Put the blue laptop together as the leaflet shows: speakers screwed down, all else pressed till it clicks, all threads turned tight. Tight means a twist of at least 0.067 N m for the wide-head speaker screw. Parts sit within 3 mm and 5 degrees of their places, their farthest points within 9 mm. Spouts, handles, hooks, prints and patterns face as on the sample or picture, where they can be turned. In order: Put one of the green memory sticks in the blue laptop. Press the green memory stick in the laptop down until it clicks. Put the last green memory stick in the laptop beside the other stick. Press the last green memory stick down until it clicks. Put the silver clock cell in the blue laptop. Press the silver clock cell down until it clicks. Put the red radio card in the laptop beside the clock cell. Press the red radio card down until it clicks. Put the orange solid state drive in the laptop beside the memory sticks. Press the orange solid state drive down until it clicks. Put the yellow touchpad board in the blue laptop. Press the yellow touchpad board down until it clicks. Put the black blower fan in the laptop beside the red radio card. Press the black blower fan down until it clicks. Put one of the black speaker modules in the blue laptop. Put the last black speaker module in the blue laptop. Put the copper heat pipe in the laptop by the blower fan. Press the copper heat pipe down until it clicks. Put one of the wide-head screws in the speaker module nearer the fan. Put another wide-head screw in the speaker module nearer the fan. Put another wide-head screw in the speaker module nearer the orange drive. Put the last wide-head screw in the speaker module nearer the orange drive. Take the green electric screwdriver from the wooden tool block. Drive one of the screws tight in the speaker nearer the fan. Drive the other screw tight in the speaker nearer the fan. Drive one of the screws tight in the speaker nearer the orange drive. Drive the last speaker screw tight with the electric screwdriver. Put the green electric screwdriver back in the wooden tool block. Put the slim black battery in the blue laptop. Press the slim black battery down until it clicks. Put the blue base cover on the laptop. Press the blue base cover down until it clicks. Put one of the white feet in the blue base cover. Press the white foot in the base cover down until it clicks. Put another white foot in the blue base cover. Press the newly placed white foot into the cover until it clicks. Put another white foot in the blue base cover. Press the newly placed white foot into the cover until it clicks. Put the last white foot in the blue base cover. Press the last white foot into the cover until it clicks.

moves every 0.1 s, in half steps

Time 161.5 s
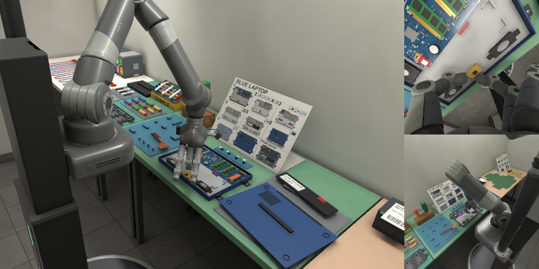C528 R498671508496600496490496401016t500479658i530622659m500518660r470624657e443525530

R462496565503436502500
R462498565504436501500i500504497e467482487
R464498563504436501500i500505496
R462498562504436501500i500503497
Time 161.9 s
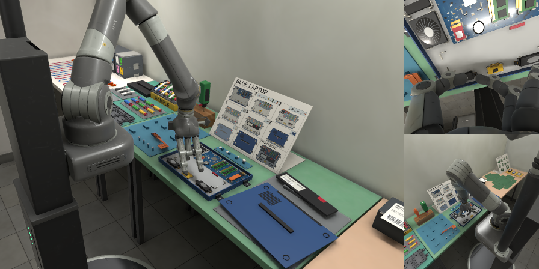C528 R489671522497600497539498408016t500479658i530625656m500518660r470624657e435521528

R461500563503436502500
R464500563503436502500
R462500565504438501500i500503497
R464500563503438500500
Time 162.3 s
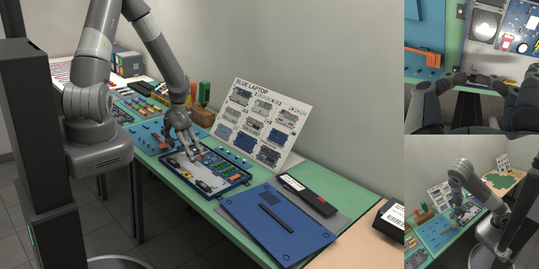C528 R482671535498600498574500433016t500479658i530622659m500518660r470624657e431518525

R462500562503436500500
R462500565503436500500
R462500562502436501500i500503497
R461500563502436501500
